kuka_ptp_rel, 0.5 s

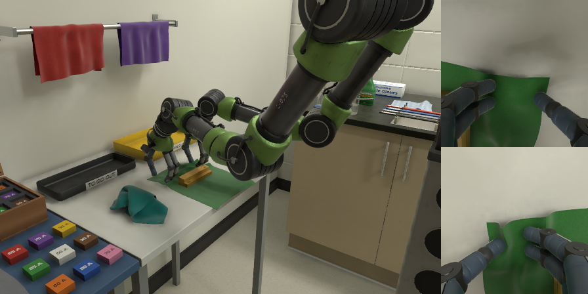R joints -11 20 82 -10 -62 -164, 650 -128 18, 0 0 -100, -100 5 0, 23, tips 0 -20 145, 12 19 147, -12 19 147. L joints -20 26 73 -15 -61 -156, 664 33 24, 0 0 -100, 100 1 0, 45, tips 0 32 145, 12 -31 146, -12 -31 146. Torso joints 660. Base. Camera -88 822 549, 52 -77 -37, -83 -56 2

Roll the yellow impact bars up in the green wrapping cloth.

R: PTP_REL {A1 0.00, A2 0.02, A3 -0.05, A4 0.00, A5 0.02, A6 0.00}
R: GRIP(22.7)
L: PTP_REL {A1 0.09, A2 -0.05, A3 -1.16, A4 -0.11, A5 1.18, A6 0.26}
L: GRIP(45.9)
